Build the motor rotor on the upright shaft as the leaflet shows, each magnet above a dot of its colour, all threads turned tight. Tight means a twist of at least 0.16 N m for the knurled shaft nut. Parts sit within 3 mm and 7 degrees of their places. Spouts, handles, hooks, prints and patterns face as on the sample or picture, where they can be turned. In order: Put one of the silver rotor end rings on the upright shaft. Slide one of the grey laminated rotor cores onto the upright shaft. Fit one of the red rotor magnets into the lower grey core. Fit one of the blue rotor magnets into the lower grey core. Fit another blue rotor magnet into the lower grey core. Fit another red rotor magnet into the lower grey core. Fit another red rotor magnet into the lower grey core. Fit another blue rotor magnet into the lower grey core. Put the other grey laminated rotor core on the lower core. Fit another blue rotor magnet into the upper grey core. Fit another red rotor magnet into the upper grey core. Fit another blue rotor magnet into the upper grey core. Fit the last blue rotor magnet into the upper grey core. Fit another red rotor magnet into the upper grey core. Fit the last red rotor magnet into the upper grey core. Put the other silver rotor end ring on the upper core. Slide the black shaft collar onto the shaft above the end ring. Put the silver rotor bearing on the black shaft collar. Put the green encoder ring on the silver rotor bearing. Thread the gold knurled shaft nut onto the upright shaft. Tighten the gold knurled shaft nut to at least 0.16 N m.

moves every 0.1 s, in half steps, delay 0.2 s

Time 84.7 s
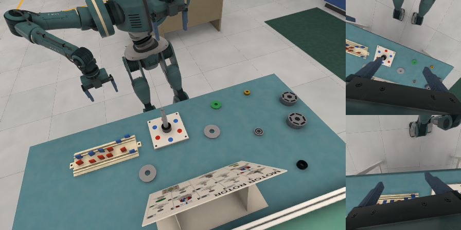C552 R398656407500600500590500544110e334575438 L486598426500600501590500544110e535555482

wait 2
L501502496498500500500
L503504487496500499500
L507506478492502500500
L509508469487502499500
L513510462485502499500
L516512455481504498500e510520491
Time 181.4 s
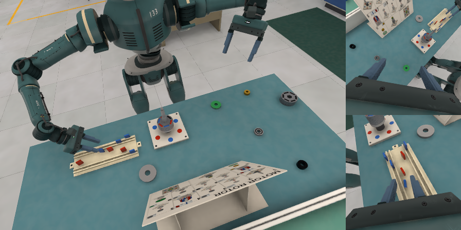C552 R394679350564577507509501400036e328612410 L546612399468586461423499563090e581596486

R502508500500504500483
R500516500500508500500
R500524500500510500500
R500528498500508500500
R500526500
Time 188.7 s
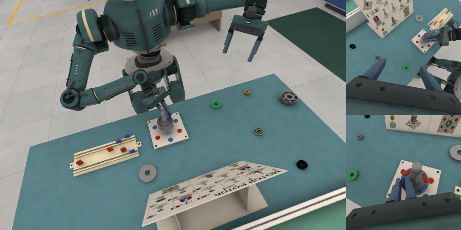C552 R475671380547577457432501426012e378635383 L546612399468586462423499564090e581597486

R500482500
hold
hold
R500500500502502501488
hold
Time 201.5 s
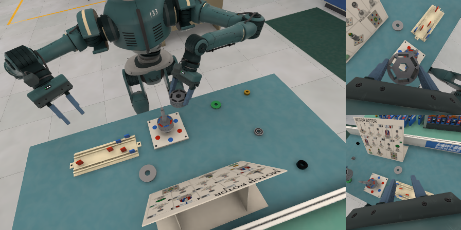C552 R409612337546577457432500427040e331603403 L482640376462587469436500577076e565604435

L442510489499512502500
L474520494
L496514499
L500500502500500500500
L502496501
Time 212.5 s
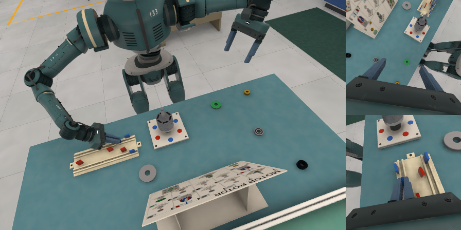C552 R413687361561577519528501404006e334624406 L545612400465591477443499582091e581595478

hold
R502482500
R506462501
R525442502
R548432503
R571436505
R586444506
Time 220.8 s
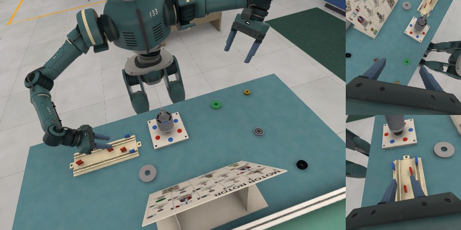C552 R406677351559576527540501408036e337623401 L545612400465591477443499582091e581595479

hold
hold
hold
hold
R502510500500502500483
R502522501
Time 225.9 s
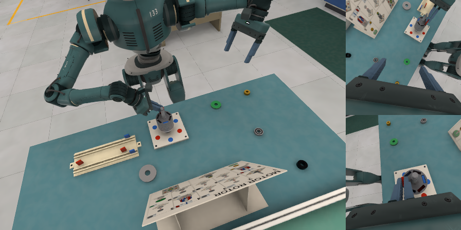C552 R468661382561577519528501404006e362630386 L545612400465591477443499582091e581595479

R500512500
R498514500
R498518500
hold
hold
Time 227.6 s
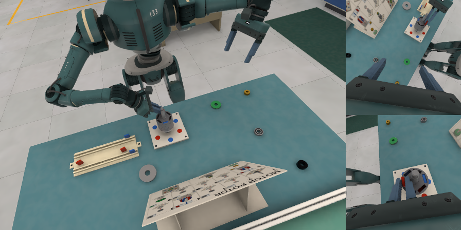C552 R468663382562576519528501404012e361631387 L545612400465591477443499582091e581595479

R502480500
R502480501
R500488502
R500496500
hold
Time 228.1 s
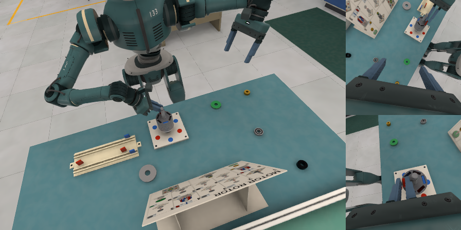C552 R469659382562576519528501404012e362630385 L545612400465591477443499582091e581595479

R500500500500500500488
hold
hold
hold
R500502500
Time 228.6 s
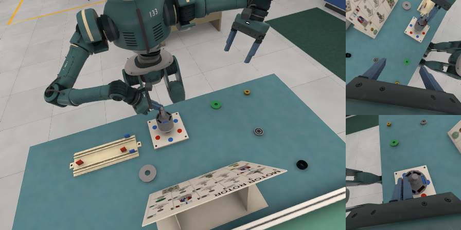C552 R469659382562576519528501404000e362630385 L545612400465591477443499582091e581595479

R500508500
R500516500
R500520500
R500526500
R500532500
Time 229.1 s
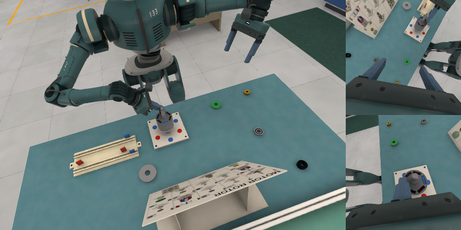C552 R469660382562576519528501404000e362630386 L545612400465591477443499582091e581595479

R500532500
R500530500
R500528500
hold
R500518500
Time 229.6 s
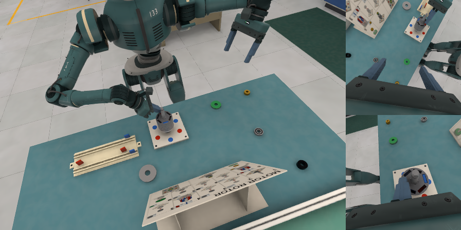C552 R469665382562576519529501404000e362632387 L545612400465591477443499582091e581595479

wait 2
R489506498
R476496494501500504536
R455490476
R440490457498502500500
R432504442
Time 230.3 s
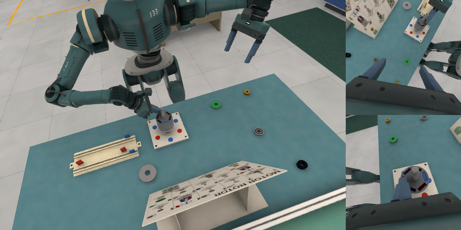C552 R465664381562576520529502404003e358631388 L546612400465591477443499582091e581595479

R433518434500502500500
R437524429500504500500
R439528428
R440532430500502500500
R440534430500502500500
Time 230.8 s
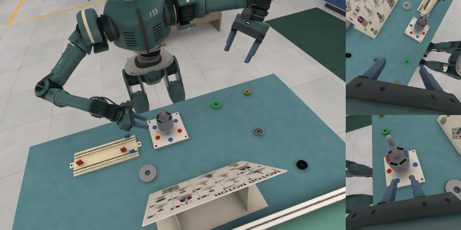C552 R447668364562576518526501403036e348628393 L545612400465591477443499582091e581595479

R445534435
R454534445500502502500
R468532462
R483526481498502500500
R494514493
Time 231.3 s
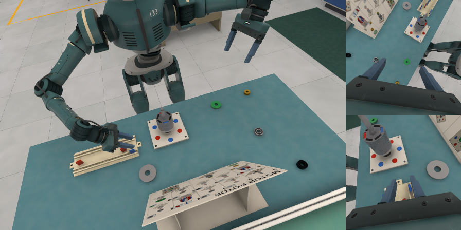C552 R433677348562576517525502403036e349629393 L545612400465591477443499582091e581595479

hold
hold
hold
R502506500500494500483
R502514501500488500500
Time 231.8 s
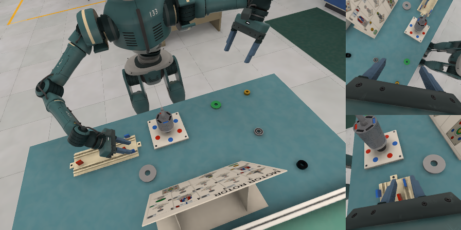C552 R431680346562576516524501403036e349629394 L545612400465591477443499582091e581595479

R503522503500486500500
R502526501500486500500
R502528501
R500524500
R500514500
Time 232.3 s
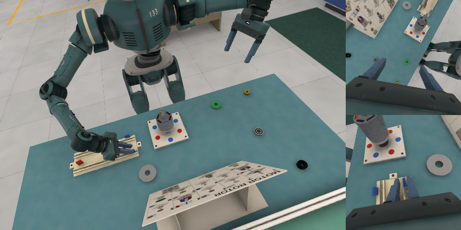C552 R432685347561576523534501406019e353632392 L545612400465591477443499582091e581595479

hold
hold
R498500500500498500481
hold
R500500500
hold
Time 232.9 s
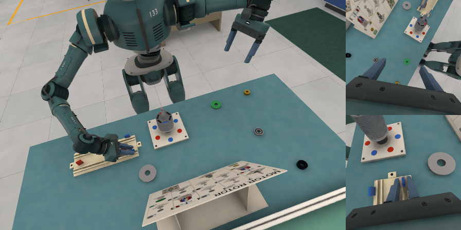C552 R432687347560576523535501406013e353633392 L545612400465591477443499582091e581595479

hold
hold
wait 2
R500482500500504500500
R500462500500506500500
R502434500500508500500
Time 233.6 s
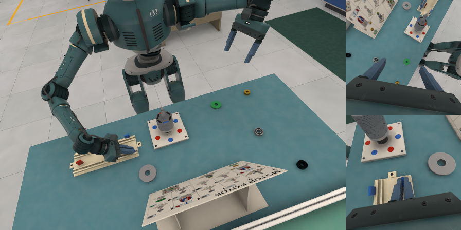C552 R432686347561576523534501406006e353632392 L545612400465591477443499582091e581595479

R504414499502512500500
R512404505502518500500
R520402514500522500500
R533408525500526500500
R546418536500530500500
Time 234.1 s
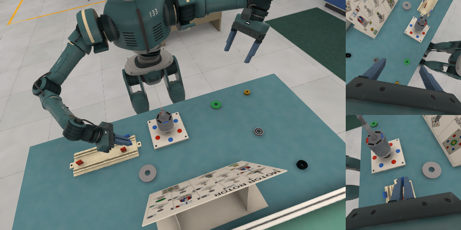C552 R434663348563577514520501402006e347624393 L545612400465591477443499582091e581595479

R556434544502532500500
R564448550502534500500
R569458555502536500500e516488482
R569462557500536500500e530488472
R569466557502536500500
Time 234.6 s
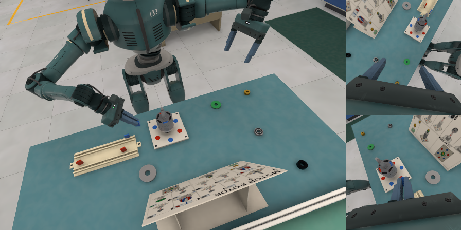C552 R450646360564577494490501401006e347619390 L545612400465591477443499582091e581595478

R569468555502536500500
R567470556502536500500
R565478554500536500500
R559496549500536500500
R552514543500536500500
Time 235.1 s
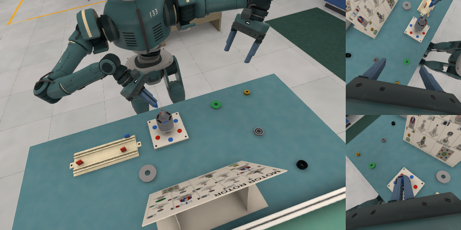C552 R468638375558577474458501409006e366619379 L545612400465591477443499582091e581595478

R536540528502534500500
R520562516502528500500
R505572503500520500500
R497570497500512500500
R495556495500506500500
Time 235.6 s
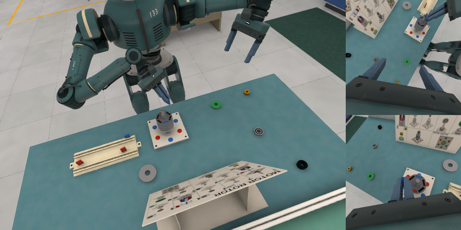C552 R477650381548577459434501425006e383627378 L545612400465591477443499582091e581595478

R495540495500504500500
R497520497
hold
hold
hold
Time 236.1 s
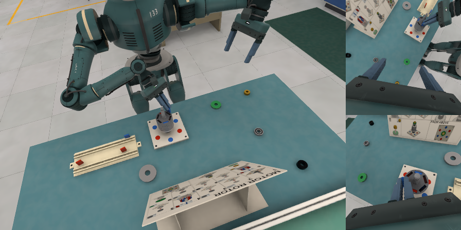C552 R476659381547577457432501427006e381632380 L545612400465591477443499582091e581595478

R500502498
R497506497
R495508495
R497508495
R500510498
R500512500
R500510500
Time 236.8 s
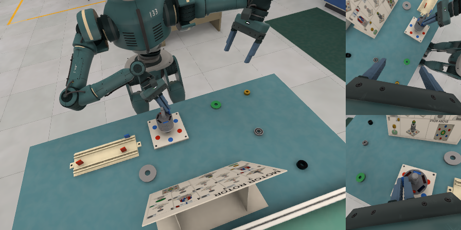C552 R475661380547577457432501427006e379632381 L545612400465591477443499582091e581595478

R500512500
R500514500
R500516500
R500514500
hold
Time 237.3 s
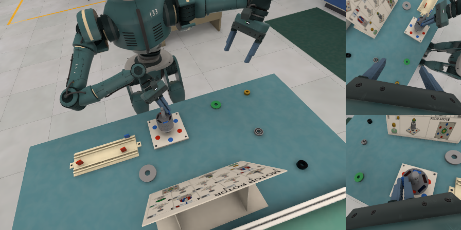C552 R475663380547577457432501427006e379634382 L545612400465591477443499582091e581595478

hold
R500500500500500500500
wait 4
R500500500500500500510
R500500500500500500506
hold
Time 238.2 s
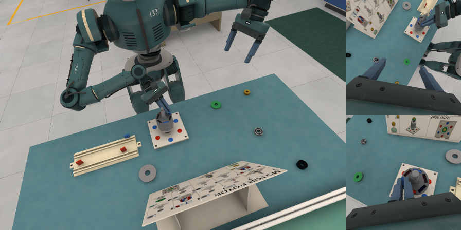C552 R475664380547577457432501427006e379634382 L545612400465591477443499582091e581595478

hold
R500496500
R502488500
R501482498
R501480498
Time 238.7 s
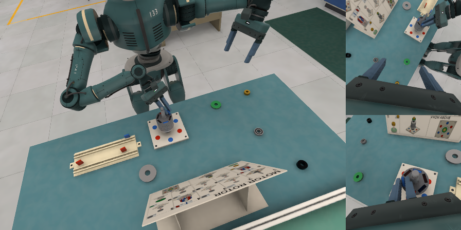C552 R475663380547577457432501427012e379634381 L545612400465591477443499582091e581595478

R500484500
R500490500
hold
hold
R500502500500500502488
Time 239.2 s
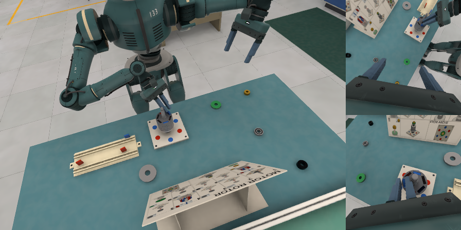C552 R475659379547577457432501427012e380632381 L545612400465591477443499582091e581595478

hold
hold
hold
R500504500
R500512500
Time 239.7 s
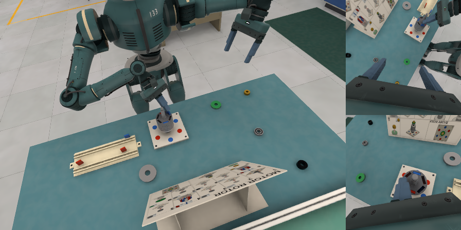C552 R475660379547577457432501427000e380632380 L545612400465591477443499582091e581595478

R500520500
R500524500
R500528500
R500528500
R500524500
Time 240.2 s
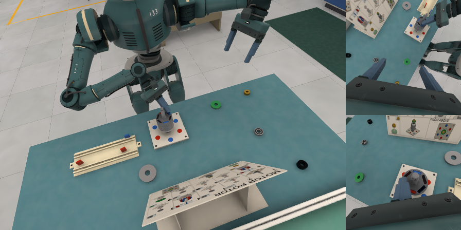C552 R475663379547577457432500427000e379634382 L545612400465591477443499582091e581595478

hold
hold
R500514500502500501500
hold
R497508503502498501500
R488494511502496501500
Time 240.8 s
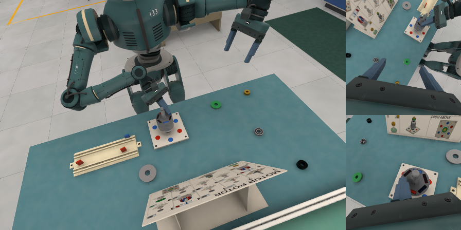C552 R475665380547576456432501427000e378635382 L545612400465591477443499582091e581595478

R470486513502488501536
R450484506500476500500
R437494497500468500500
R435506487500464500500
R436512483500462500500
